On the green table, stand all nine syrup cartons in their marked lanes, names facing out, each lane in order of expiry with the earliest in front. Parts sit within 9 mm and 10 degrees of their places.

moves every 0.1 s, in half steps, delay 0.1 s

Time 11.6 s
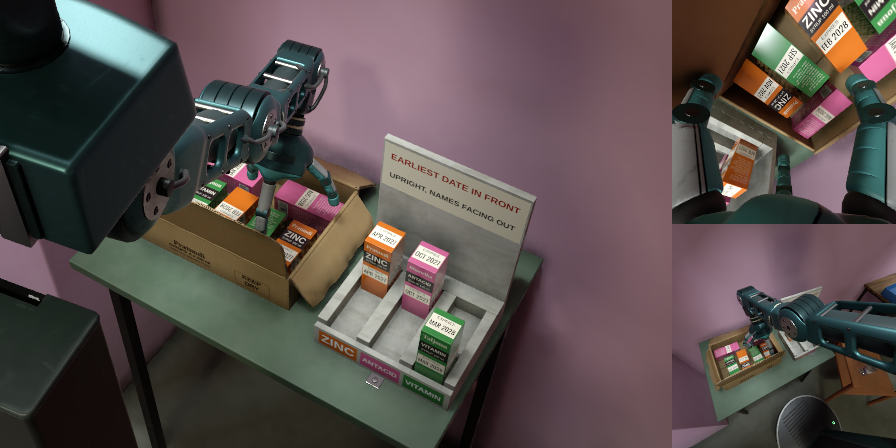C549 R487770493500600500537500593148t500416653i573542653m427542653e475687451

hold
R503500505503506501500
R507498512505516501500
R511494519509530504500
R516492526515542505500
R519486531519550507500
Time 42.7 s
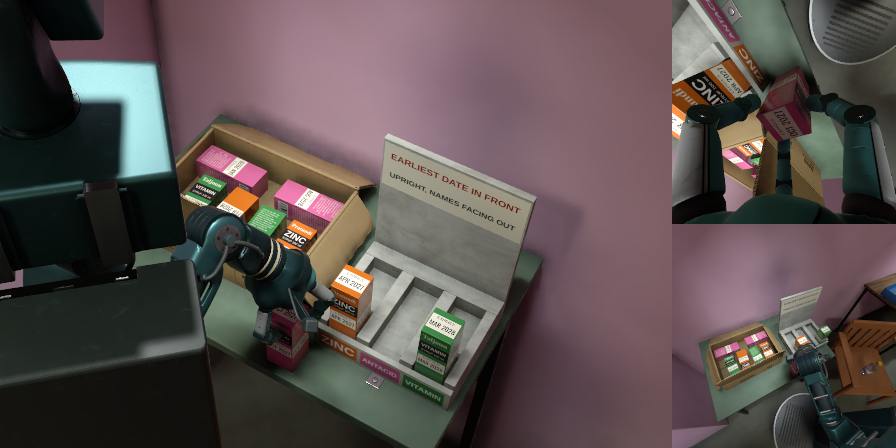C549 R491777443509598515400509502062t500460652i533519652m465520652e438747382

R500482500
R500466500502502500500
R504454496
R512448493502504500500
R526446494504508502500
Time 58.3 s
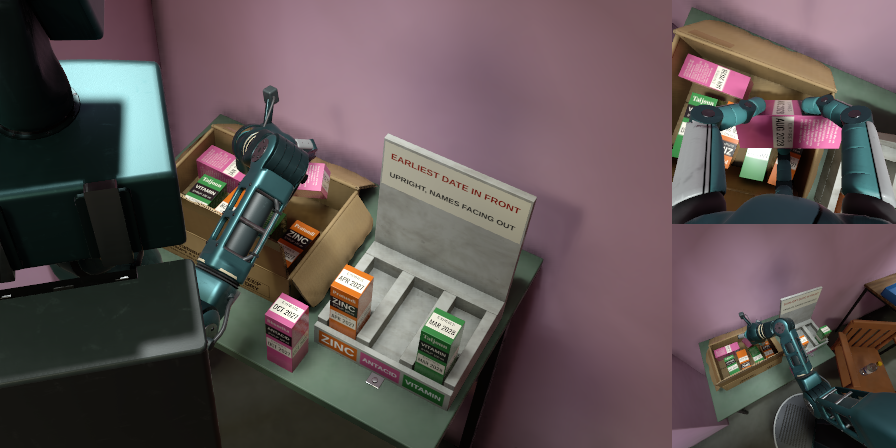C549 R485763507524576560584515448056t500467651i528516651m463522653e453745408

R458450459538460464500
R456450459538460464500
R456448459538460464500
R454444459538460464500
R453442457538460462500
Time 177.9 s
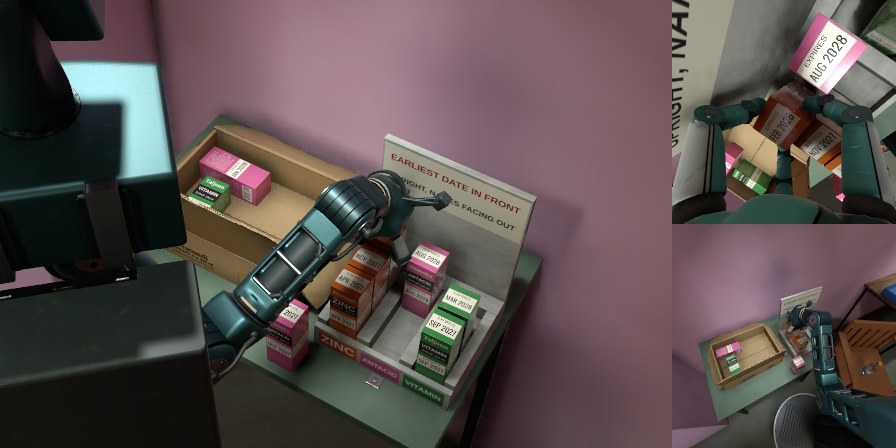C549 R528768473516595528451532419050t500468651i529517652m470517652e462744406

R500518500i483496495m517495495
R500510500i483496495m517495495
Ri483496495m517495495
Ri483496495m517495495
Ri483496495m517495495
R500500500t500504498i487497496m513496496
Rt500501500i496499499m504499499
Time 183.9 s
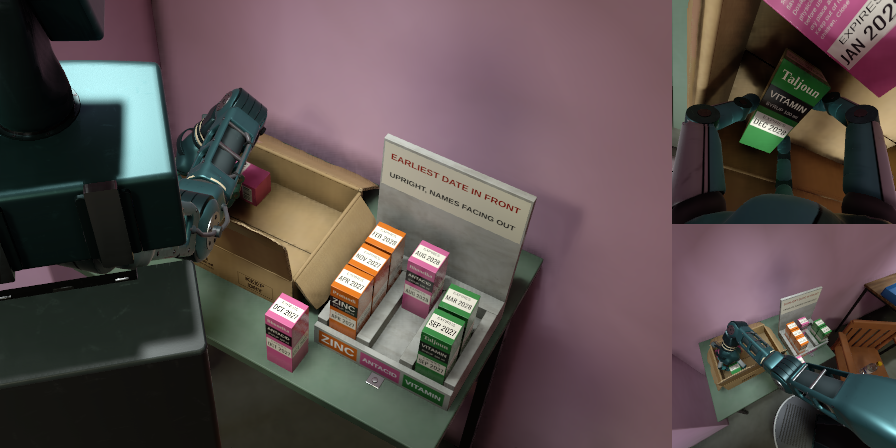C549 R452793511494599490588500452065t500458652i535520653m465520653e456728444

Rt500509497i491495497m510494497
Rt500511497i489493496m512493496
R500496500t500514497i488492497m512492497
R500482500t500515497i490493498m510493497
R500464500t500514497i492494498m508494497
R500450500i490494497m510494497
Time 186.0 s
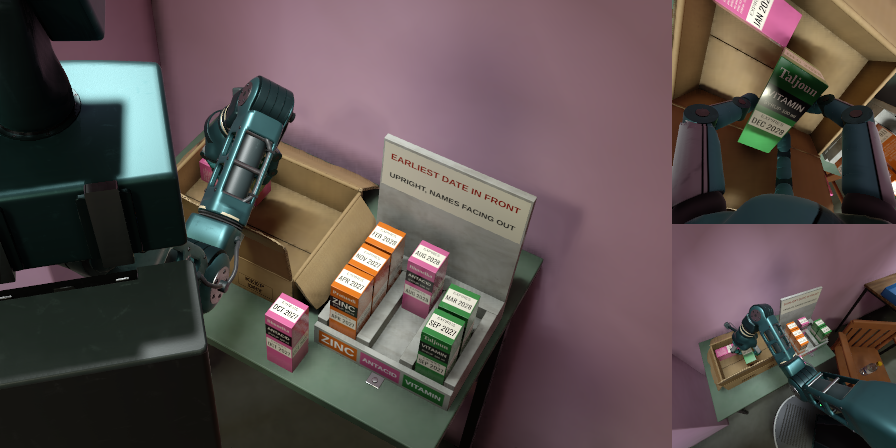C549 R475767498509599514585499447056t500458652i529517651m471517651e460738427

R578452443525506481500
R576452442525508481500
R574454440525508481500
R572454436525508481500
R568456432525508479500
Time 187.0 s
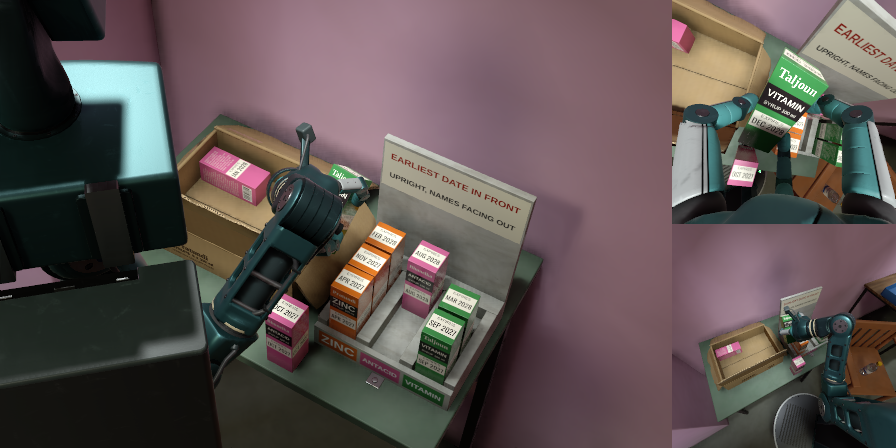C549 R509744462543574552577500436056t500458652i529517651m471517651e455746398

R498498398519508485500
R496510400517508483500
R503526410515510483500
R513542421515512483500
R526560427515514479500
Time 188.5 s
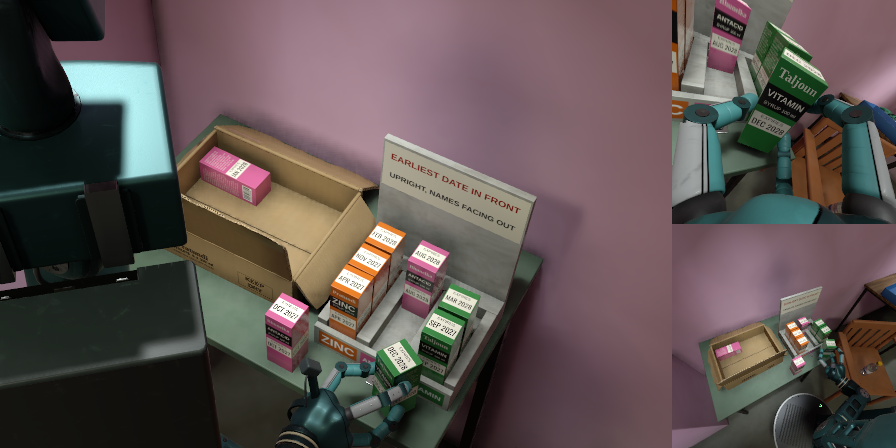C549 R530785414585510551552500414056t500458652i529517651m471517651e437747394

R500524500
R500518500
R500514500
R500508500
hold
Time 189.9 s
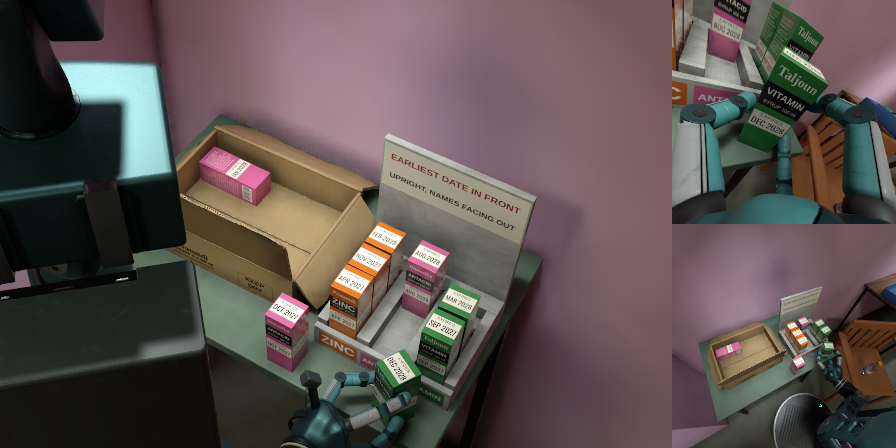C549 R530790414585510551552500414063t500454653i532519651m468518651e440747393

R500500500
Rt500501500
R500498500t500503499i501501500
R500482500
R500464500t500502500
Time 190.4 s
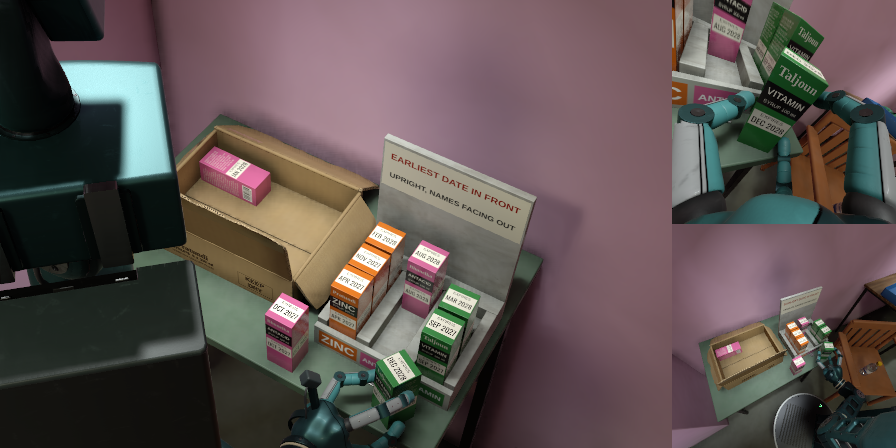C549 R530789414585510551552499414074t500454652i539523652m461523652e439747393

R498452500
R500448500
R500446500
R500444500
R500444500
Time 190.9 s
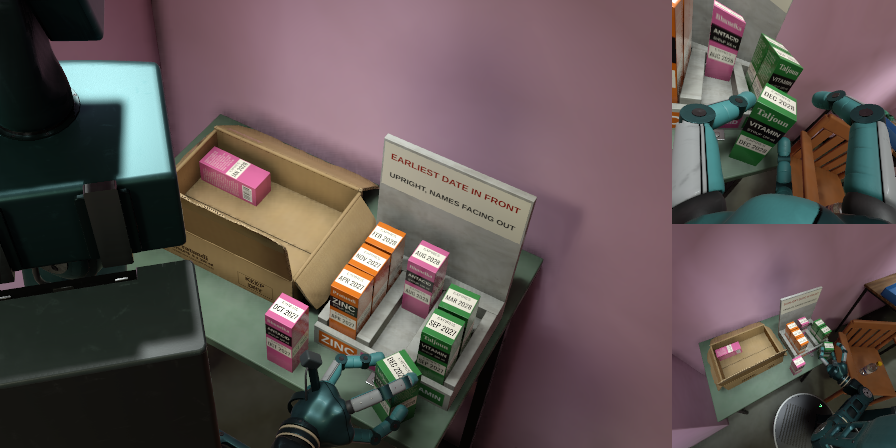C549 R529775414585511551552500414074t500454653i539523652m461523652e433747396

R502446500500502500500
R504444498502504504500
R508444494503510512500
R514448493505518524500
R518454495508524537500t500503500i498499500m502499500
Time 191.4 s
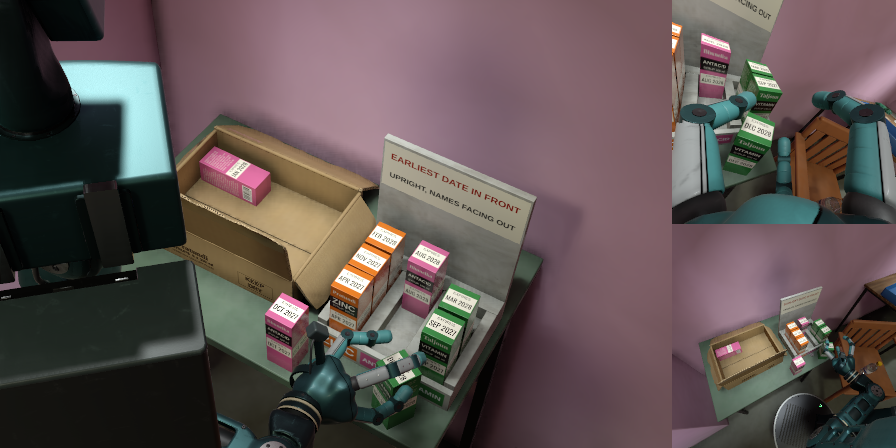C549 R531760413587519545545506411074t500455653i539523652m461523652e429746398

R514466495513528543500t500505500i496498500m504498500
R508478494517530545500t500505500
R504488498521532547500t500504500i496498500m504498500
R502496502521532547500t500503500i496498500m504498500
R500500504521532545500t500501500i499499500m501499500
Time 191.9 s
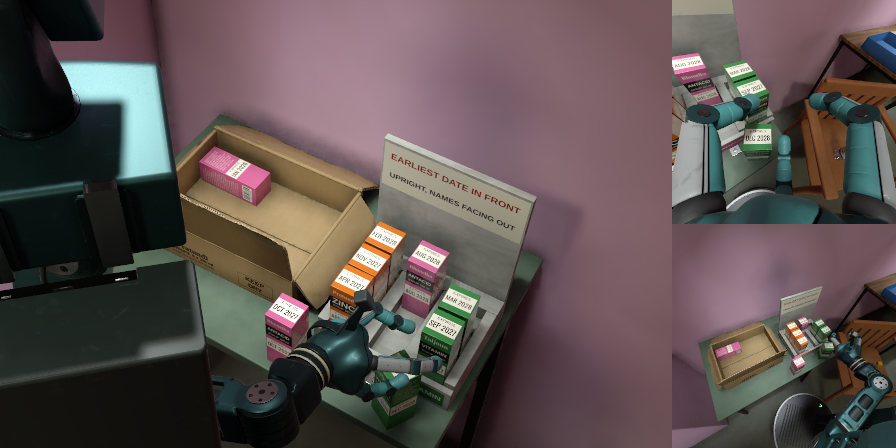C549 R534755412582550526510532406063t500460653i535520652m465520652e425746396

R500504504521532543500t500504499i496498499m504498499
R500508506521532543500t500499500i500500501m500500501
R498508508522532541500t500499500i500500501
R497508510522532539500i501501501m499501501
R497508510520532537500
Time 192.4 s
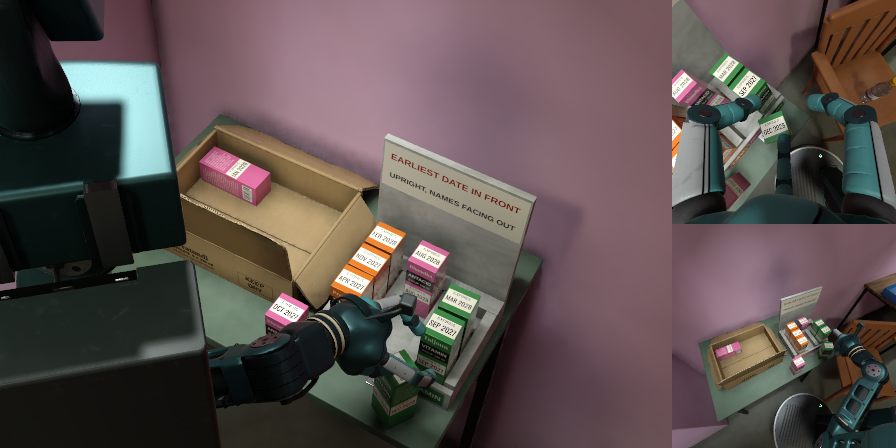C549 R533758413564575517468546417062t500461652i534520653m466520653e429746392

R497510512520534539500
R497510514522536539500
R497512516522536539500
R495516516518534537500
R495524514516530531500
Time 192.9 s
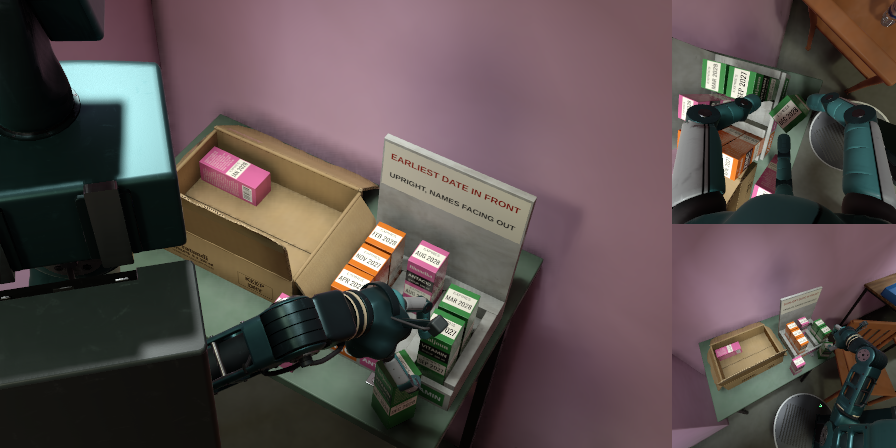C549 R532761417539591515429540442062t500461652i534520653m466520653e439747391

R495532512513524525500
R498534508507516514500
R498528504502508506500
R498516500
hold
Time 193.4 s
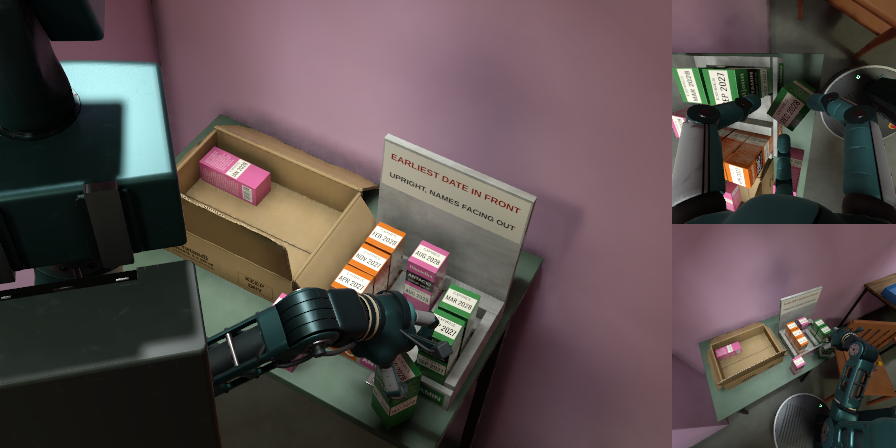C549 R531769419529594516418534454062t500461652i534520653m466520653e440747391

R500500500
hold
R500502500
R500510500502500500500
R498520500
R498524500
R500526500
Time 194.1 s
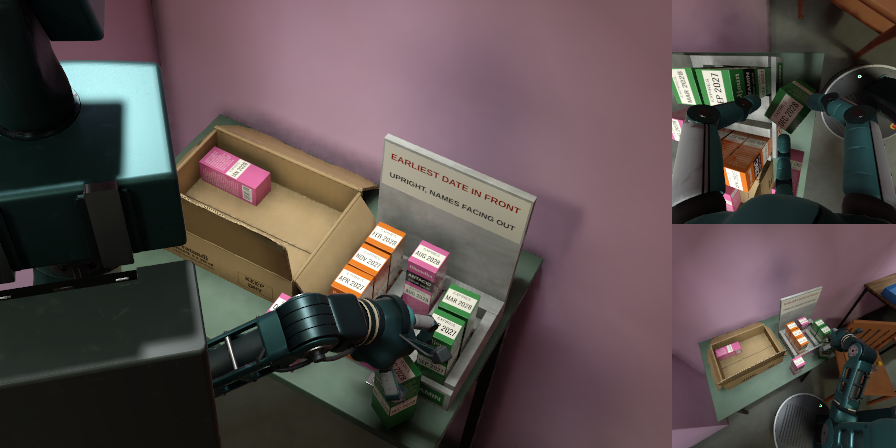C549 R531772419529594517418534454062t500461652i534520653m466520653e438747390

R500524500
R500524500
R500520500
R500516500
hold
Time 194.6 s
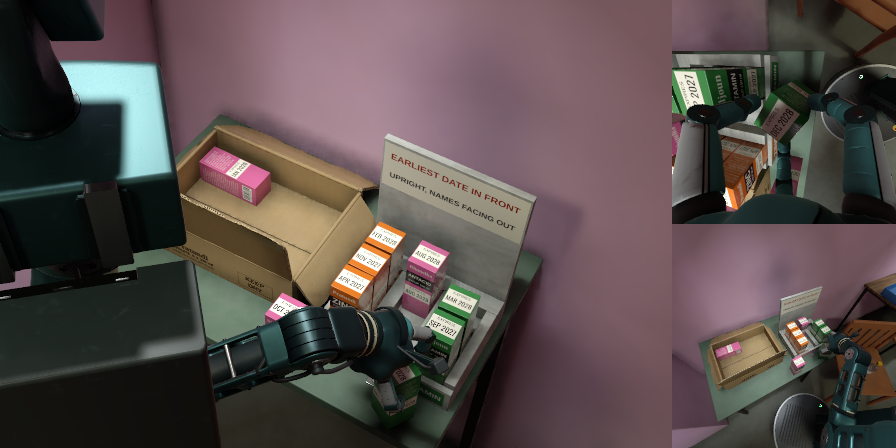C549 R531778419529594517418534454062t500461652i534520653m466520653e436747390

R500504500
hold
Rt500505500i495497500m505497500
hold
Rt500505500i495497500m505497500
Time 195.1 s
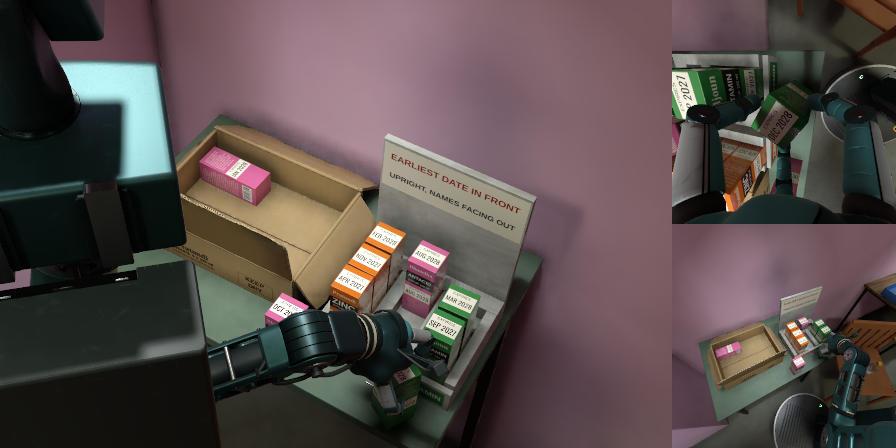C549 R531779419529594517418534454058t500463652i532519653m468519653e436747390

Rt500505500i499499499m500500499
Rt500502499i496498498m504498498
Rt500506498i490494497m510494497
Rt500509497i485491495m516491495
Rt500510497i485491495m516491495
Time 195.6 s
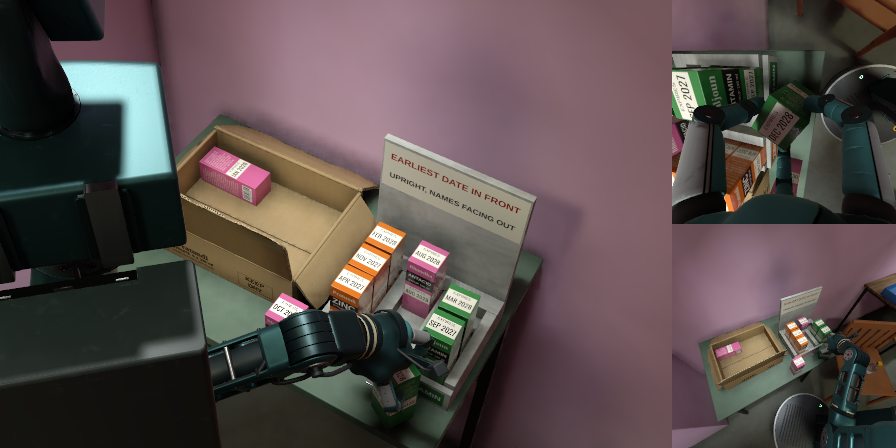C549 R531779419529594517418534454052t500467652i530517652m469518652e436747390

R500490500
R500476500
R500470500i485492495
R500470500i485492495
R500478500i485492495
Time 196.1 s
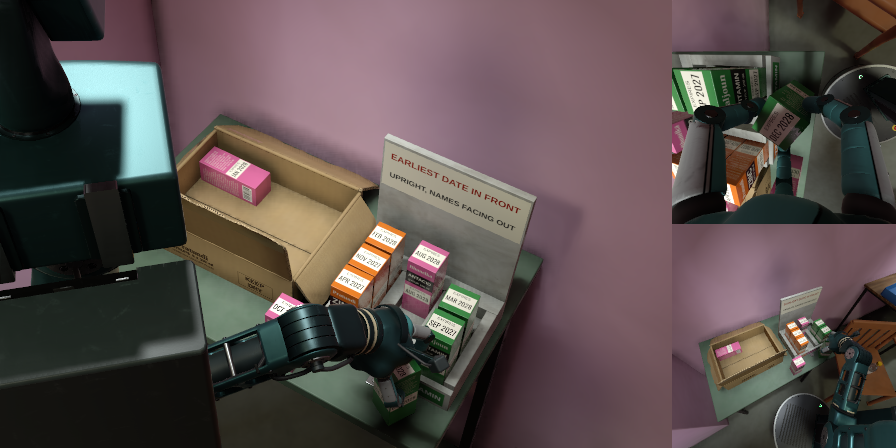C549 R531774419529594517418534454050t500468652i529517652m470517652e438747390

hold
hold
hold
R492482506500494500500
R483464513502490502500
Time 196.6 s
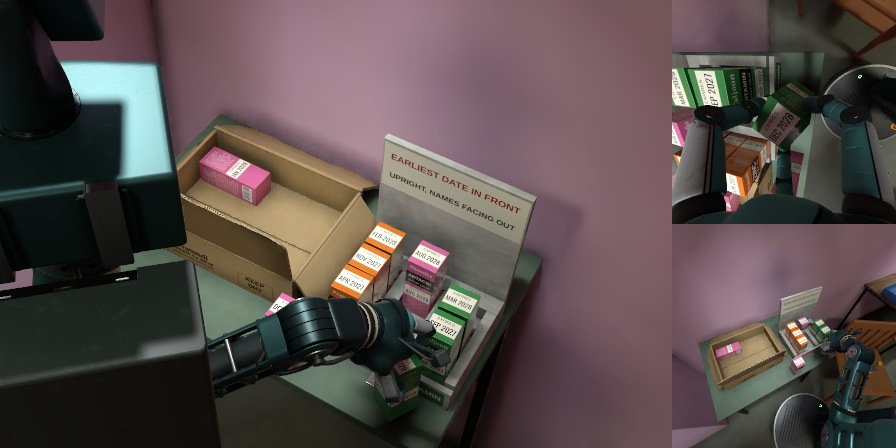C549 R530771419529594517419534453050t500468652i529517652m470517652e438747390

R478444527504486504500i485493495m516492495
R481430543504480504500i485493495m516492495
R493420558506476502500i485493495m516492495
R504418566506476502500i485493495m516492495
R522420567506476502500i484493495m516492495
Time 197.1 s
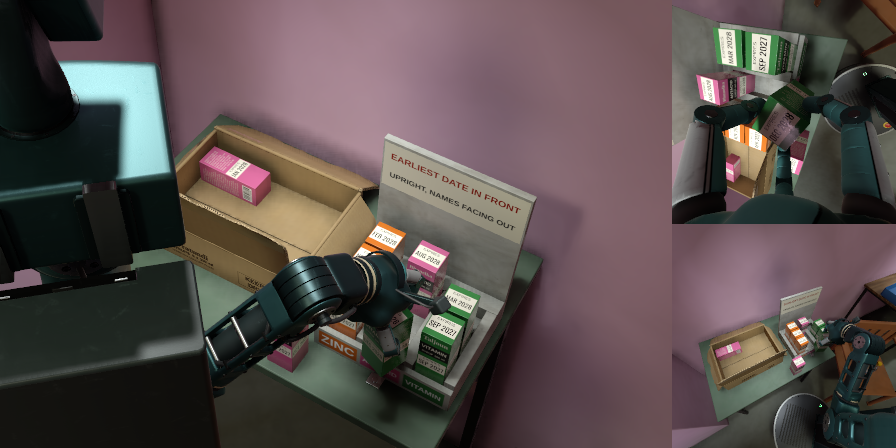C549 R527753431523594526427534440050t500468652i529517652m470517652e452747393

R540422567504476500500i484493495m516492495
R556430563504476498500i484493495m516493495
R567440558502478498500i484493495m516493495
R579456549500480496500i484494495m516493495
R588472541498480494500i484494495m516493495
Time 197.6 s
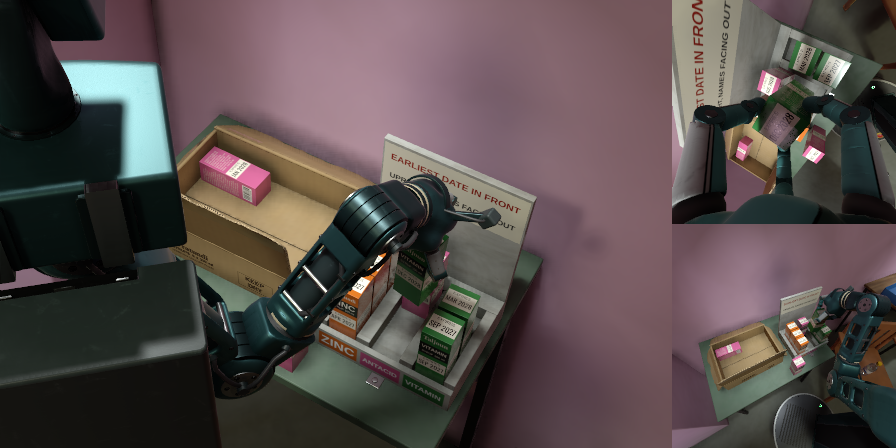C549 R542736448518593532442536427050t500468652i529517652m470517652e480738403

R586492533498482494500i484494495m516493495
R579508527498486494500i484494495m516493495
R557524517500492496500i484494495m516493495
R538536508500496496500i484494495m516493495
R518548503500498496500i484494495m516493495
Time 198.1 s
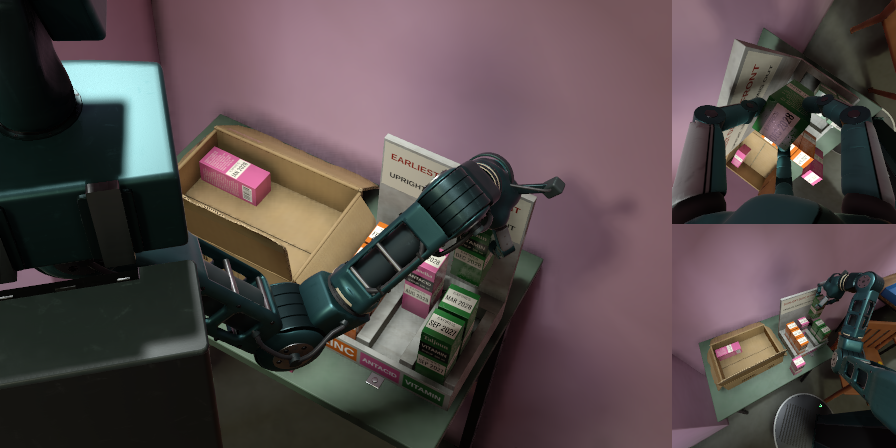C549 R560739455517593532452537420050t500468652i529517652m470517652e491731406

R504558500i484494495m516493495
R498560498i484494495m516493495
R498560498i484494495m516493495
R500558498i484494495m516493495
R500554500i484495495m516493495
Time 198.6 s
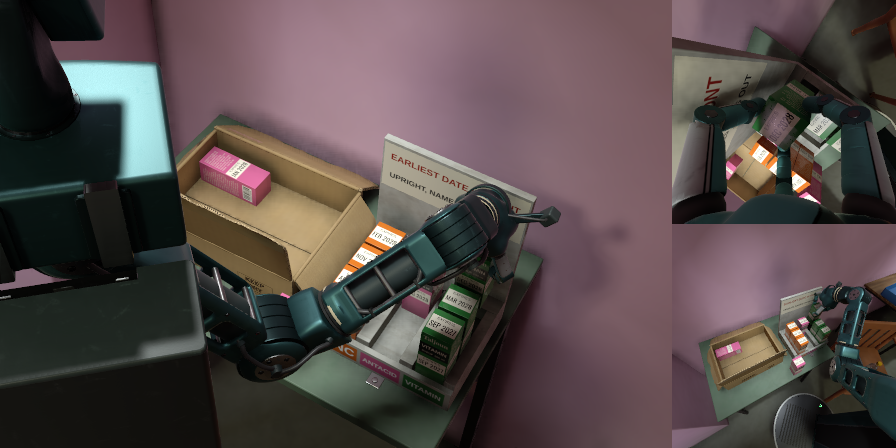C549 R561755455518593532453537420050t500468652i529517652m470517652e485736404

R498544500i484495495m517494495
R498530500i484495495m517494495
R498516500i484495495m517494495
Ri484495495m517494495
Ri483495495m517494495
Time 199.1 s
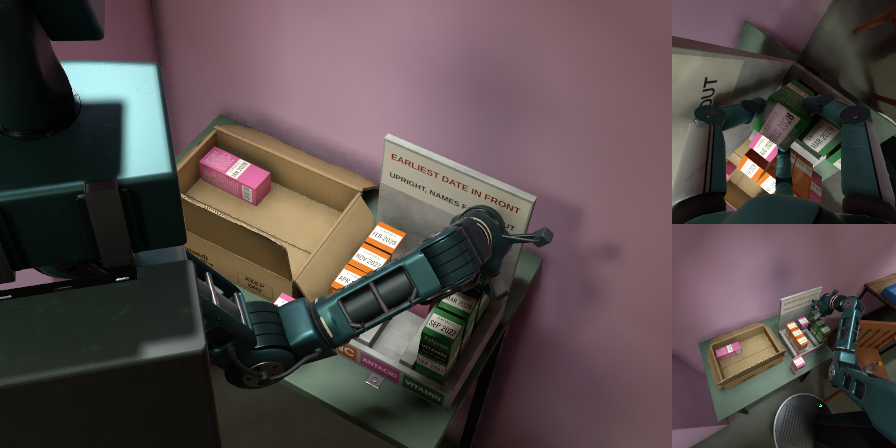C549 R561762455518593532453537420050t500468652i529517652m470517652e482737403

Rt500508498i483495495m517494495
R500498498i483495495m517494494
R498500496496500504500i483495495m517494494
R498500496492500506500i483495494m517494494
R498504498492500506500i483495494m517494494
R498510498i483495494m517494494
R498516498498500502500i483495495m517494495
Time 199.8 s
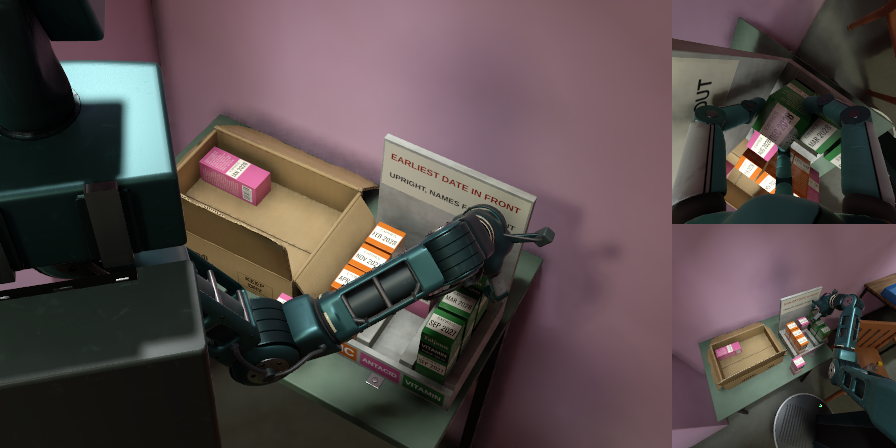C549 R560763454515595528451532419050t500468652i529517652m470517652e484736404

R498520498i483495495m517494495
R498524500i483495495m517494495
R500524500i483495495m517494494
R500522500i483495495m518494494
R500518500i483495495m518494494
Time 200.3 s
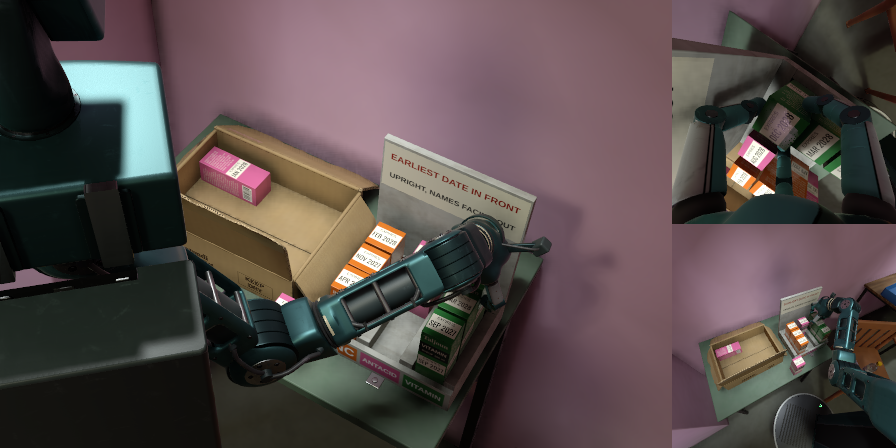C549 R560769454515595527451531418050t500468652i529517652m470517652e483737404

R500510500t500507498i483495495m518494494
Ri483495495m518494494
Ri483495494m517494494
Ri483495495m517494494
R500500500t500505498i487496496m513495496
Rt500502499i496499499m505498499
Rt500499500i501500500m499500500
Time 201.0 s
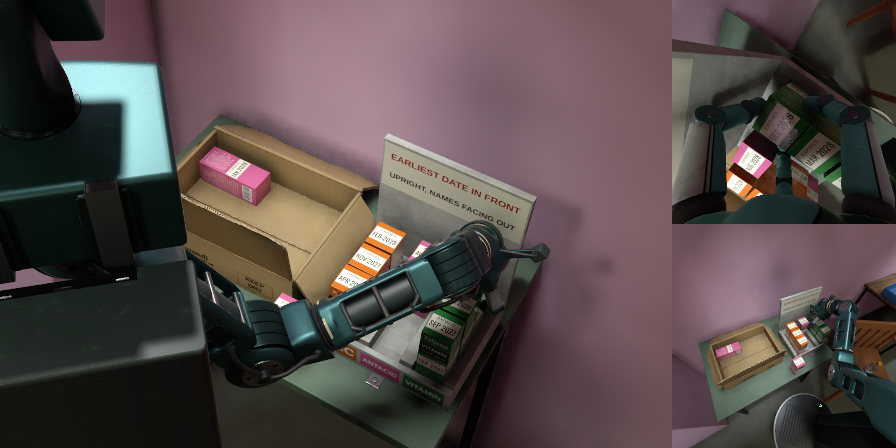C549 R561771454515595527451531418050t500468652i529517652m470517652e482737404

Rt500499500i501501500m499501500
Rt500498500i501501500m499501500
Rt500497500i502501500m499501500
Rt500497500i503502500m498501500
Rm498501500
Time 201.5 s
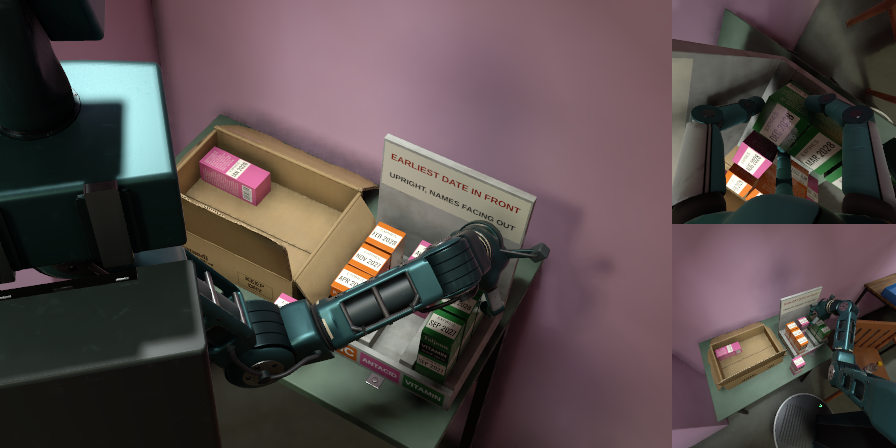C549 R560771454515595527451531418057t500464652i532519653m467519653e482737404

Rt500498500i501501500
hold
R498496500
R500482500t500499501
R498466502
R492458504500496498500
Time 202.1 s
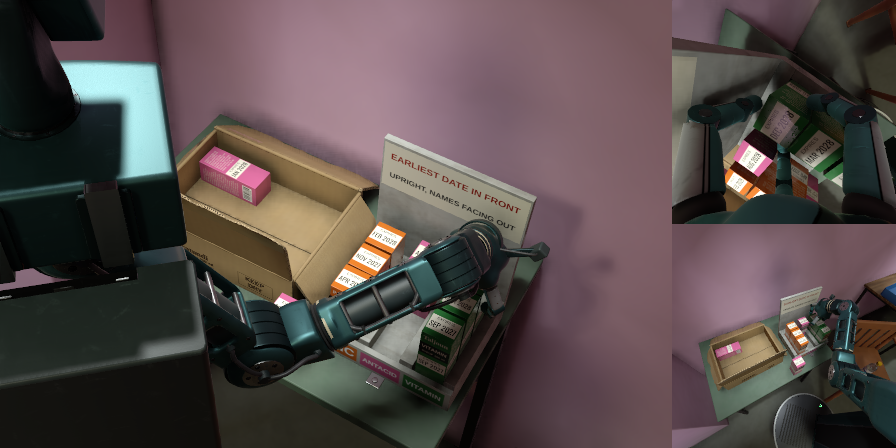C549 R560769454515595527451531418061t500462652i534519653m466520653e483737404

R482458505500492498500
R461462512498482496500
R441468522496472492500
R422476535497462488500
R409482545497456488500t500497500i502501500m499501500
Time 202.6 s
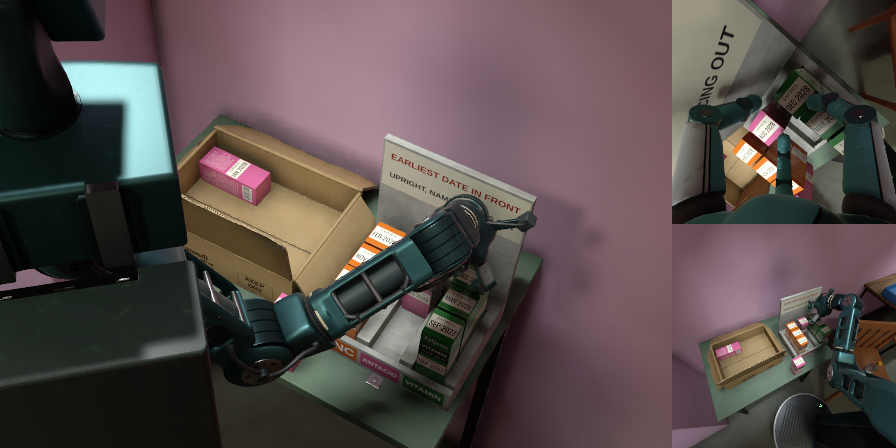C549 R551759457515595528467532411061t500462653i534520653m466520653e479739405

R407486553497452488500t500492500i506504500m494504500
R410490557497452486500t500487500i511506500m489506500
R412494561497452486500t500483500i515508500m485509500
R412498565497452488500t500485500i514508500m486508500
R412502567497452488500
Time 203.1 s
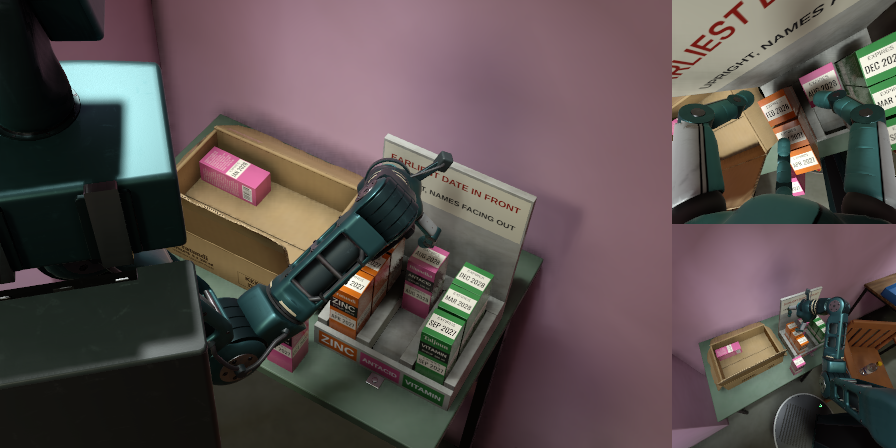C549 R526756472515594532512530405089t500446653i545526653m454526653e471741409

R414506567495452488500
R418514565495452488500
R420520569495452488500
R420524569495452490500
R422524571495452490500
